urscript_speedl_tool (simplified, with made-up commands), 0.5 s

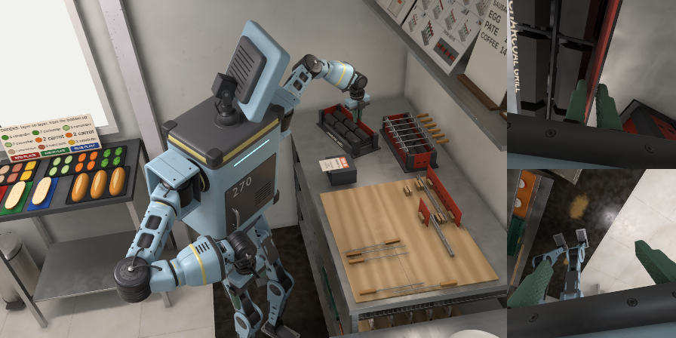R -154 1203 938, 0 100 0, -67 0 -74, 110. L 353 1258 1956, 1 100 0, 92 -1 39, 14. Base. Camera 1337, -7 61 79, 99 12 0

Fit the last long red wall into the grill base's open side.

right: speedl(in_tool([0.000, 0.000, 0.000, 0.00, 0.00, 0.00]), a=5)
right: rq_move(0)
left: speedl(in_tool([-0.013, 0.001, -0.072, 0.00, 0.00, 0.01]), a=5)
left: rq_move(223)
set_base([0.000, 0.000, 0.000])
